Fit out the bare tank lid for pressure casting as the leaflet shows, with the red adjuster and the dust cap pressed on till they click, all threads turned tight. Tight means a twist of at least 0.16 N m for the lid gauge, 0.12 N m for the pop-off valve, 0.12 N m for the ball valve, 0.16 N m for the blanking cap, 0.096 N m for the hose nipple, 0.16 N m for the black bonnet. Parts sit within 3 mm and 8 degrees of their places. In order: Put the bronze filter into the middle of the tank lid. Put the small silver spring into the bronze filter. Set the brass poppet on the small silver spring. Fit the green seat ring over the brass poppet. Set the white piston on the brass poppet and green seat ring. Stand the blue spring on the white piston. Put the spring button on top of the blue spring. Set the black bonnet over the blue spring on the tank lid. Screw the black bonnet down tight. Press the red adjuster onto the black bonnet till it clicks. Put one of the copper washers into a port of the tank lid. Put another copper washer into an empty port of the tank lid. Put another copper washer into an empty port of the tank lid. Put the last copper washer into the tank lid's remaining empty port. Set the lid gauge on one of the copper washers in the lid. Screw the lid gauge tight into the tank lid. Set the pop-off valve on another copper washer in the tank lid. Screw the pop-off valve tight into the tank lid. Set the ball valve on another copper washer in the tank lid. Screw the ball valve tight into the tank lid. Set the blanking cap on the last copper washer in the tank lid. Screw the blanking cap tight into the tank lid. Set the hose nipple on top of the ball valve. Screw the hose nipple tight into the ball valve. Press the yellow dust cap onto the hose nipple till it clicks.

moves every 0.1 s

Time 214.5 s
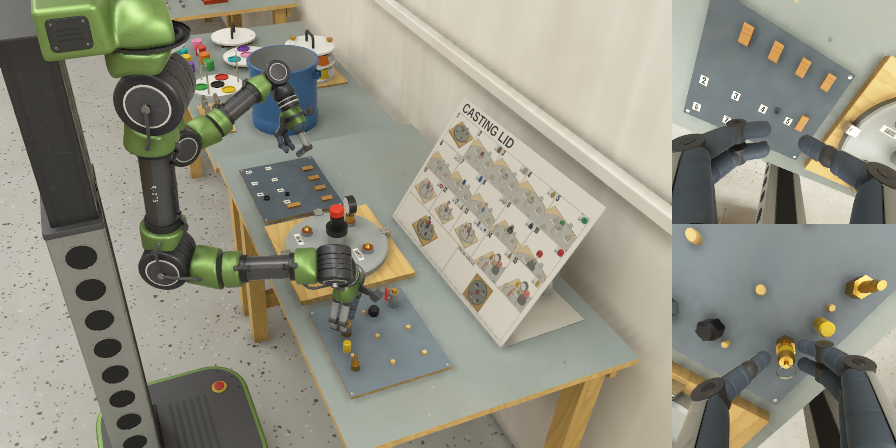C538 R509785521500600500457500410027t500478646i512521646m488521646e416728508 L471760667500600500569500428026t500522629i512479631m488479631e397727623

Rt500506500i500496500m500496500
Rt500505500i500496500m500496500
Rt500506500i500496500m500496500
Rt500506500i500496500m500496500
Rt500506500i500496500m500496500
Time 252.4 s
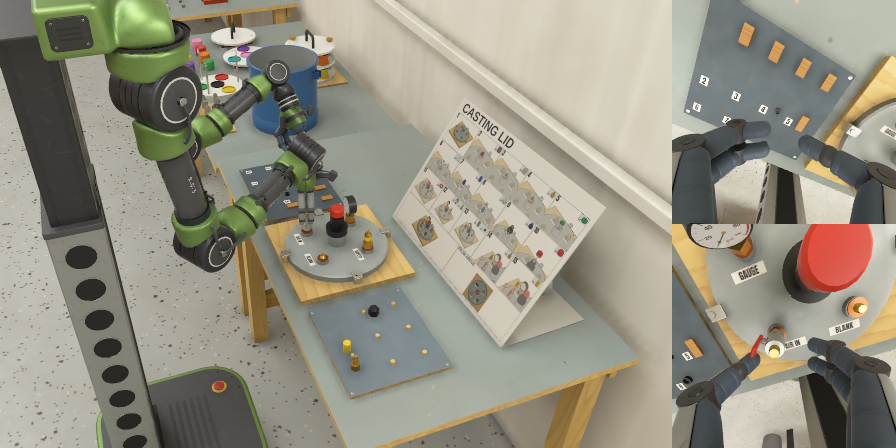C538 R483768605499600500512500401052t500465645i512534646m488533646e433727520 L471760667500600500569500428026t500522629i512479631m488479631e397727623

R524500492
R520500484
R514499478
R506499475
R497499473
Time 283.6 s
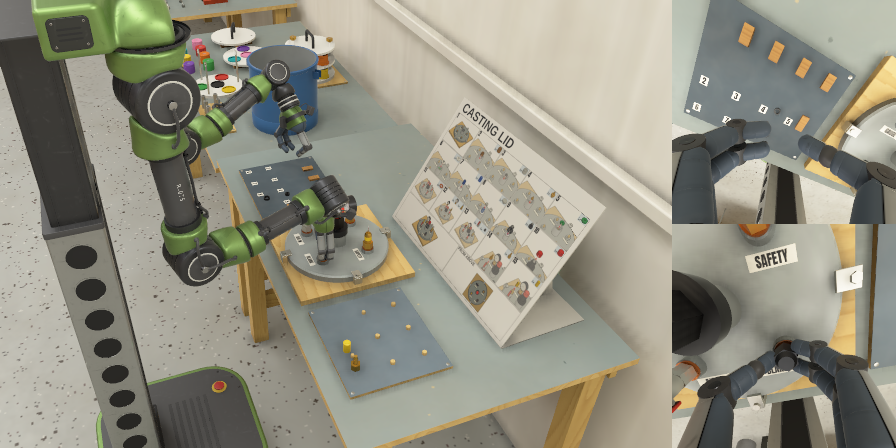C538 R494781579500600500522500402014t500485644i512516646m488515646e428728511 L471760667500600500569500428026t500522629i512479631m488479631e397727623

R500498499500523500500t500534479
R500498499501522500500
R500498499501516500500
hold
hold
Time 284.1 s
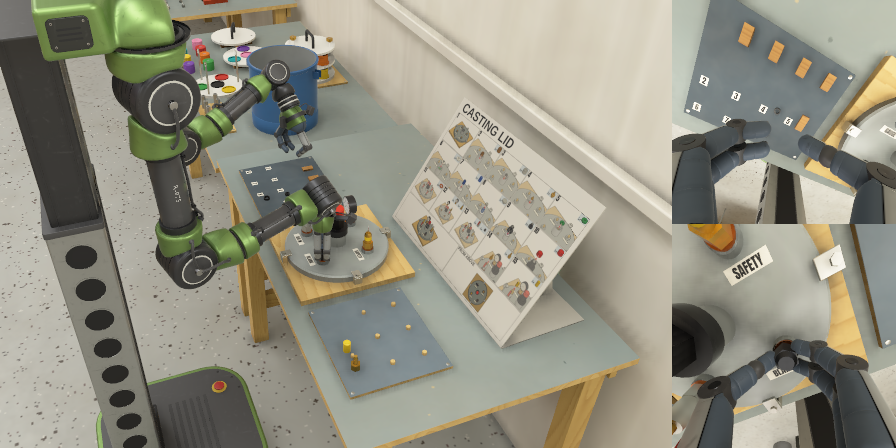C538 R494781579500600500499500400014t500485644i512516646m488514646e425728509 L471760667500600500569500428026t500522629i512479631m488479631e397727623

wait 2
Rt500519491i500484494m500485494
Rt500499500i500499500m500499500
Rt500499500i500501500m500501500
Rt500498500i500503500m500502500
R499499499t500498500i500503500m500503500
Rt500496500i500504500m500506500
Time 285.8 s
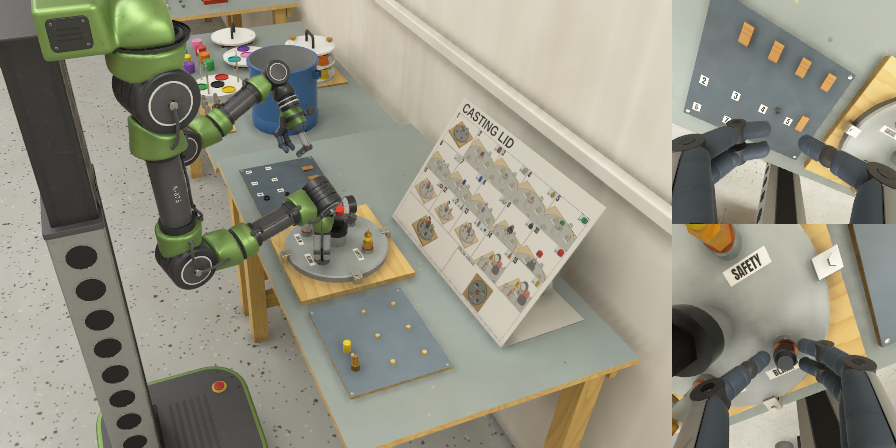C538 R494780578500600500498500400030t500476646i512523647m488523647e425728509 L471760667500600500569500428026t500522629i512479631m488479631e397727623

R500482499
R501472491500503500500t500499500i500501500m500501500
R504467477500507500500
R508471460500512500500
R511480445500514500500
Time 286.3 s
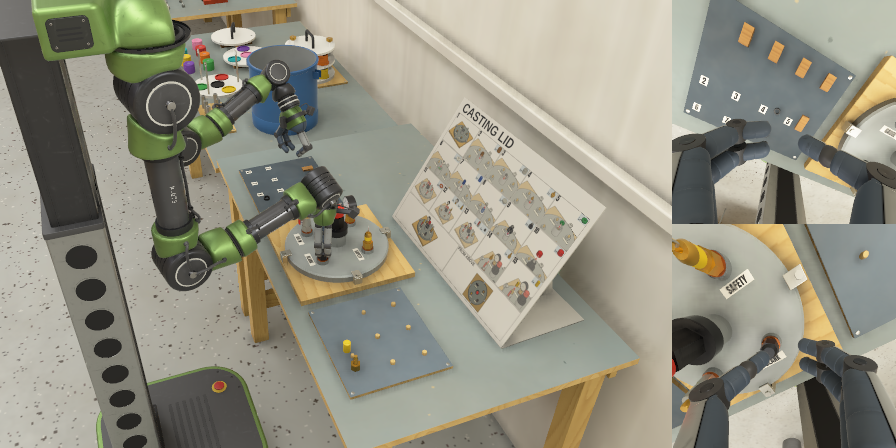C538 R496769570500600501490501401032t500475646i512524647m488524647e423728507 L471760667500600500569500428026t500522629i512479631m488479631e397727623

R514490436499516500500
R514498431499516500500
R515503430499517500500
R515506430499517500500
R515509431499517500500
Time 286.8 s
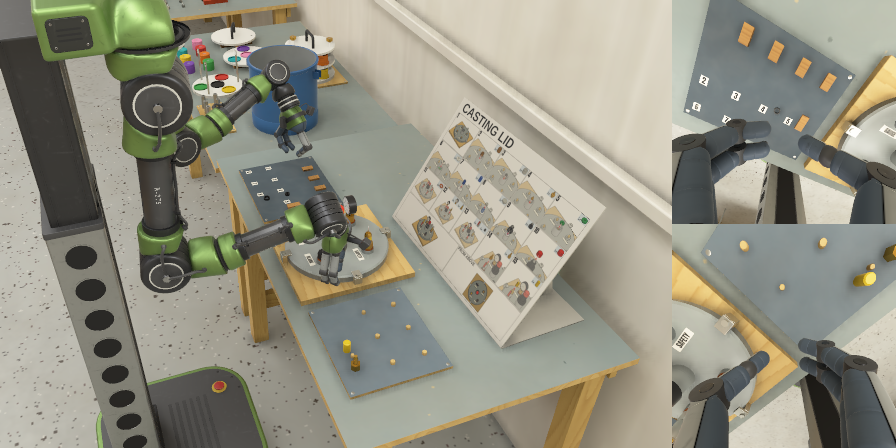C538 R503769542499600501466500406032t500475646i512524647m488524647e415728506 L471760667500600500569500428026t500522629i512479631m488479631e397727623

R515511431499516499500
R514513431499516499500
R514513431499516499500
R514515431499517500500
R515516431499517500500
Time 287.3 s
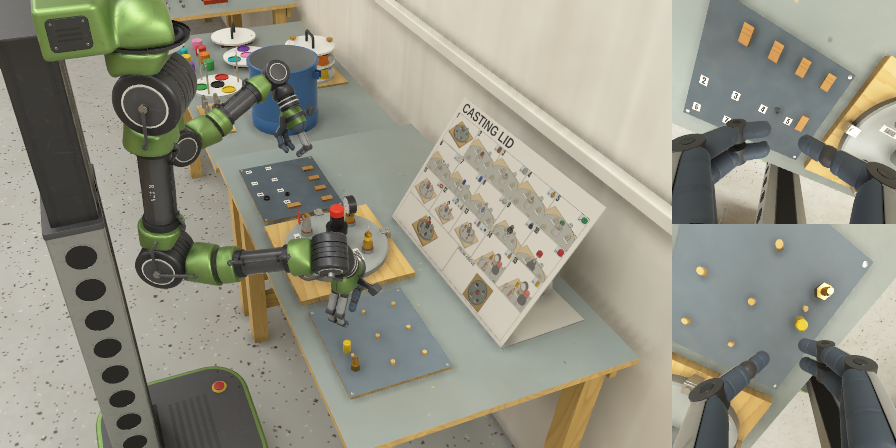C538 R510775513500600501445501417032t500475646i512524647m488524647e414728509 L471760667500600500569500428026t500522629i512479631m488479631e397727623

R514517436499516500500
R512516445499513500500
R508513460499510500500
hold
R501503491
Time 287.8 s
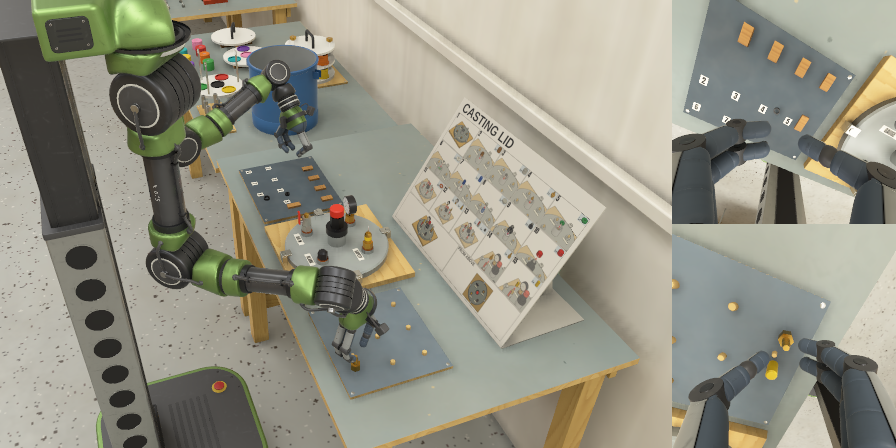C538 R514780495500600500432500426032t500475646i512524647m488524647e420728509 L471760667500600500569500428026t500522629i512479631m488479631e397727623

hold
hold
hold
R500508500
R500516499
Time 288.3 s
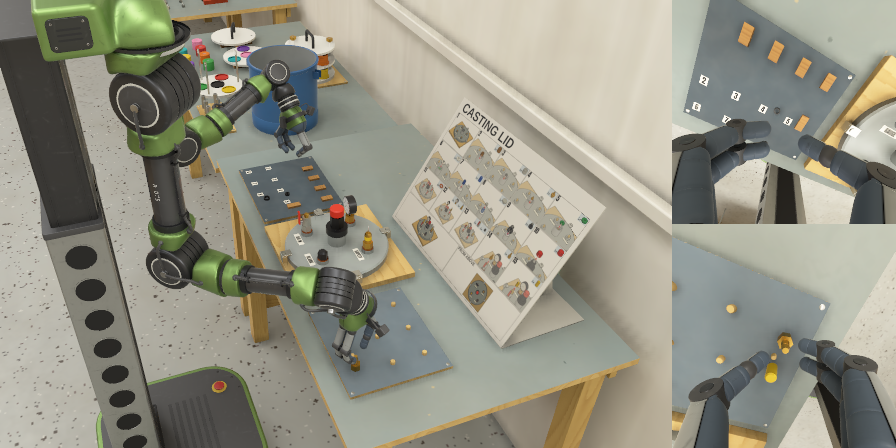C538 R514782495500600500432500426032t500475646i512524647m488524647e420728509 L471760667500600500569500428026t500522629i512479631m488479631e397727623

R500523499
R500525499
R499522500
R499517500
R499510500
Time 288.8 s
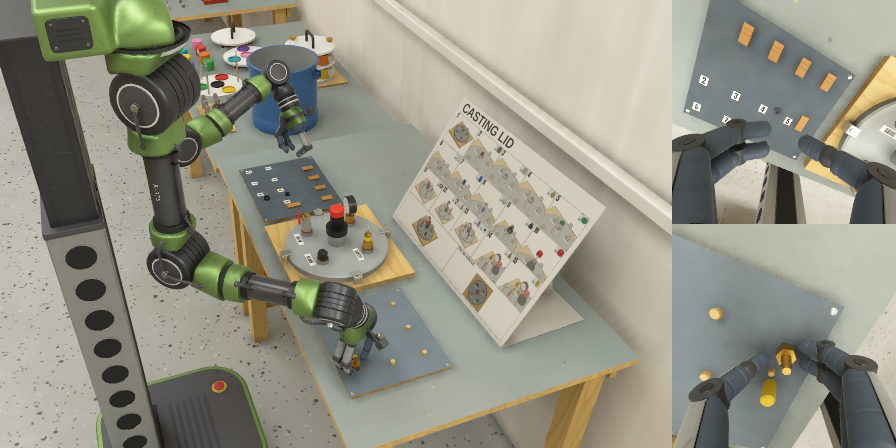C538 R515791495500600500432500426032t500475646i512524647m488524647e421728509 L471760667500600500569500428026t500522629i512479631m488479631e397727623

hold
hold
hold
Rt500505500i500495500m500496500
Rt500506500m500495500
Rt500506500i500495500m500495500
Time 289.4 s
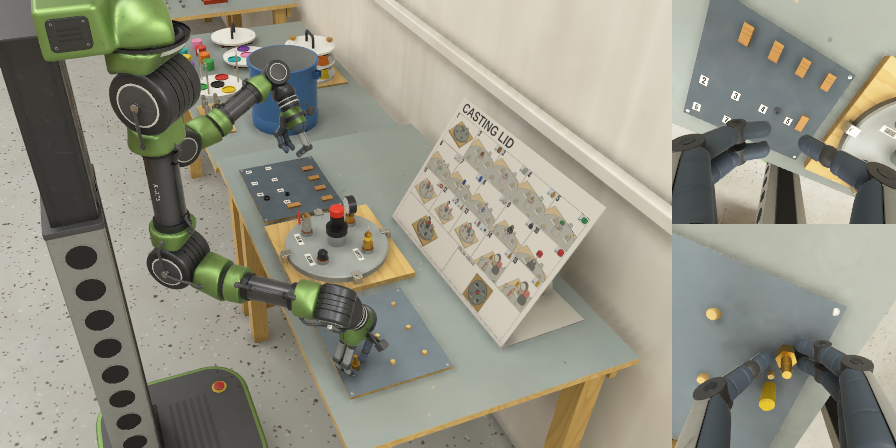C538 R514791495500600500432500426024t500480646i512520647m488521647e421728509 L471760667500600500569500428026t500522629i512479631m488479631e397727623

Rt500506500i500495500m500495500
Rt500506500i500495500m500495500
Rt500506500i500495500m500495500
Rt500501500i500498500m500495500
Ri500499500m500494500
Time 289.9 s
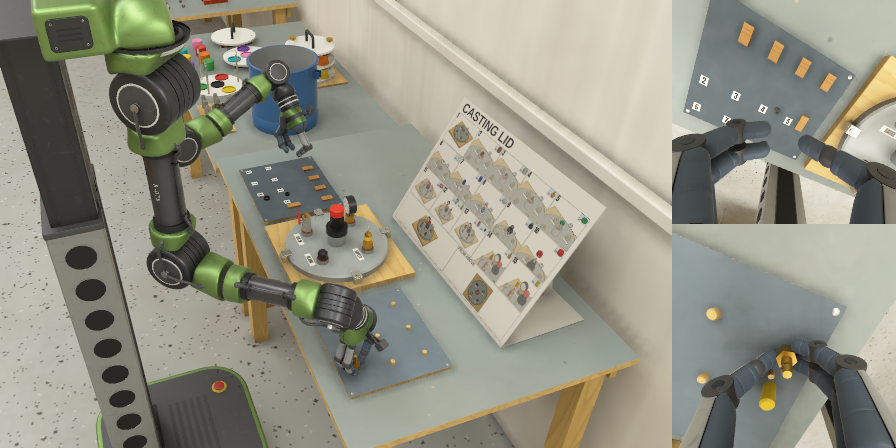C538 R514791495500600500432500426015t500484646i512517647m488515647e421728509 L471760667500600500569500428026t500522629i512479631m488479631e397727623

Rt500507497i500494498m500496498
Rt500514495i500490497m500494497
Rt500512495i500492497m500496497
Rt500511496i500491497m500494498
Ri500490496m500492497
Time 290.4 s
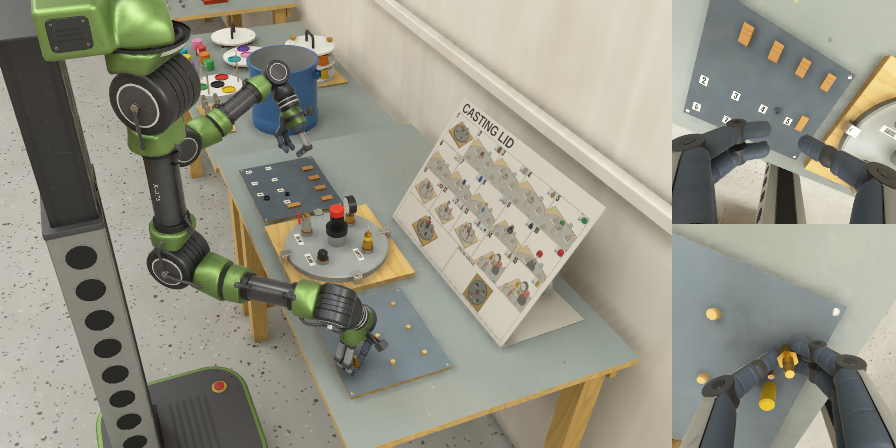C538 R514791495500600500432500426012t500487645i512516647m488515646e421728509 L471760667500600500569500428026t500522629i512479631m488479631e397727623

Rt500510496
Rt500511496i500489496
hold
Rt500511495m500491497
R499496500t500512495i500489496
R499490500500499500500
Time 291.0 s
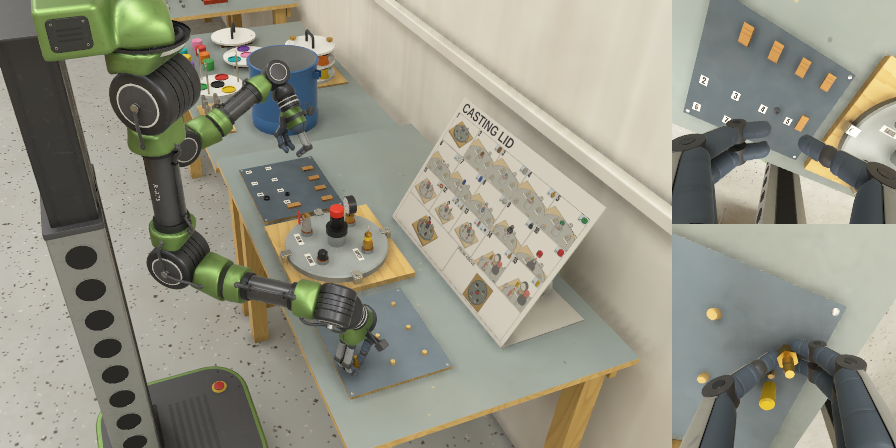C538 R514791495500600500432500426011t500487645i512516647m488515646e421728509 L471760667500600500569500428026t500522629i512479631m488479631e397727623

R497481506500496500500i500488495
R495471516500491500500t500512495m500490496
R491466531500485500500
R487465545500481500500
R484469556501479500500t500514494i500487495m500489496
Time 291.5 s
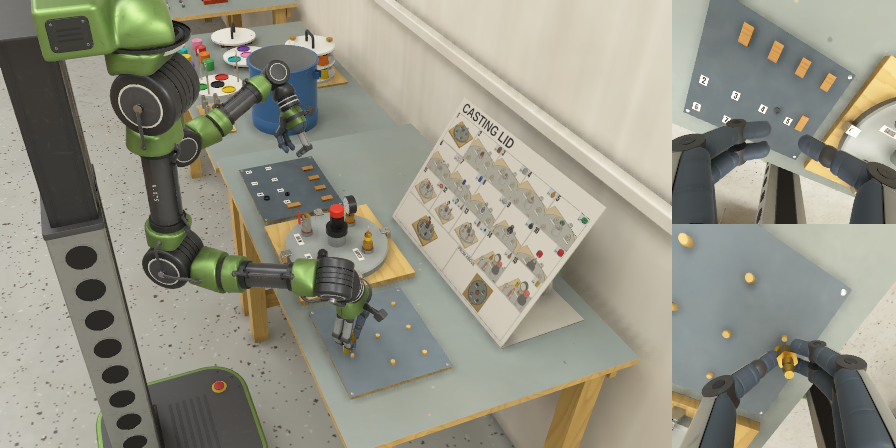C538 R511779506500600499446499416011t500487645i512516647m488514646e418728509 L471760667500600500569500428026t500522629i512479631m488479631e397727623

R482474561501478500500
R482478564501478500500
R481481565501478500500
R481483566501478500500
R481485567501478500500
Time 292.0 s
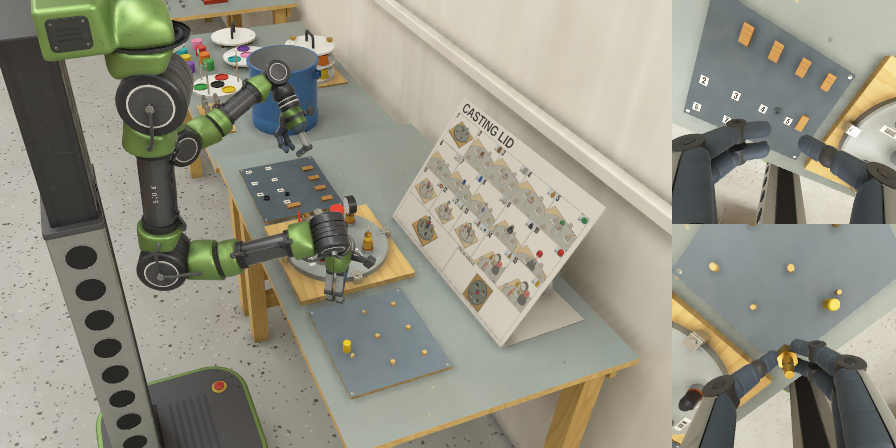C538 R504770533501600499476500403011t500487645i512516647m488514646e414728507 L471760667500600500569500428026t500522629i512479631m488479631e397727623

R481487567501477501500
R481488568501477501500
R482489568501477500500
R481491568501478500500
R481491568501478500500
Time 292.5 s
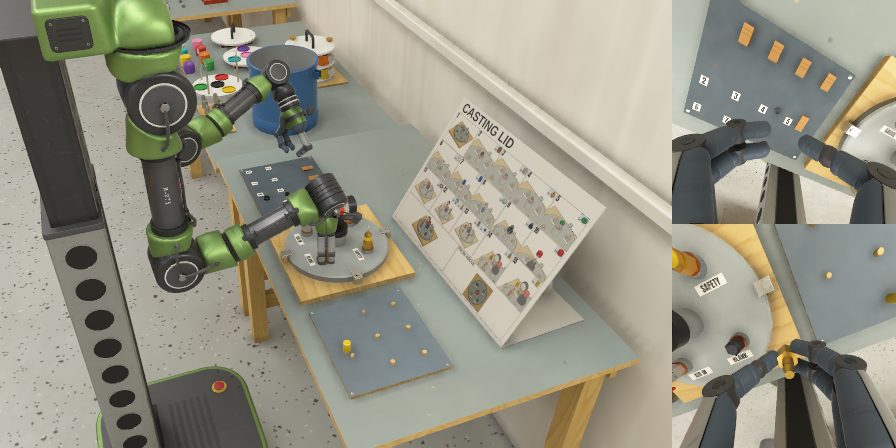C538 R496766561501600499508499400011t500487645i512515647m488514646e420728506 L471760667500600500569500428026t500522629i512479631m488479631e397727623

R481492568501478501500
R481493569501478501500
R481494569501478501500
R481496569501477500500
R481498569501477500500
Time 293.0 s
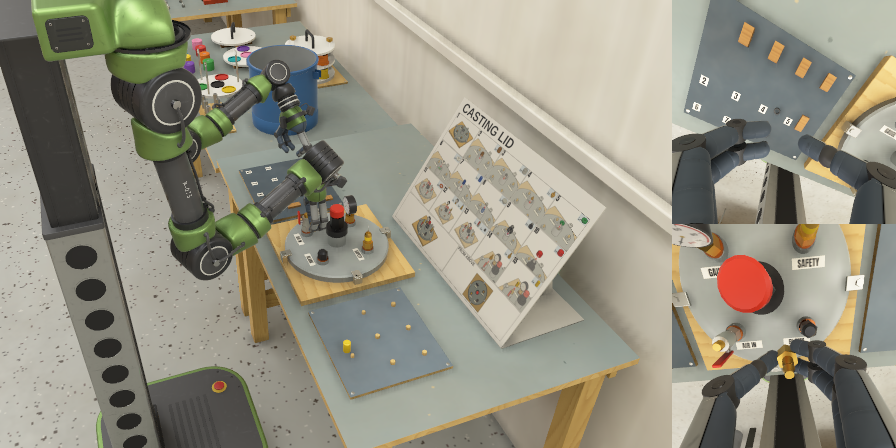C538 R487764590500600499540499408011t500487645i512515647m488514646e432728515 L471760667500600500569500428026t500522629i512479631m488479631e397727623

R482501563501479500500
R485504554501482500500
R489505538501487501500
R494503521
R497501508
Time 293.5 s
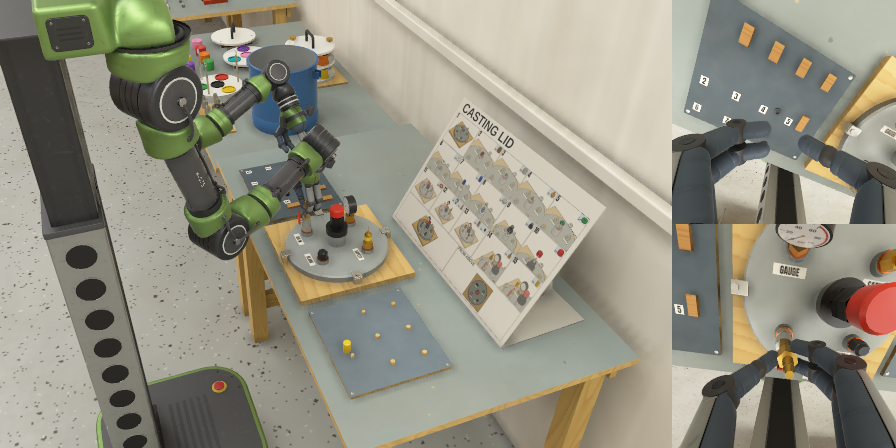C538 R482765608500600499558500419011t500487645i512515647m488514646e439725527 L471760667500600500569500428026t500522629i512479631m488479631e397727623

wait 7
R499499498
hold
R500499498
hold
hold
